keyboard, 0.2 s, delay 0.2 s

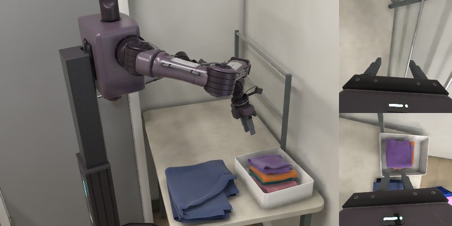R 271 847 1388, 28 96 -9, 36 -19 -91, 32. L 168 813 1836, 74 64 19, 62 -76 16, 80. Base. Camera 1081, -3 47 88, 100 7 0

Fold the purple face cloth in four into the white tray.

R> s1
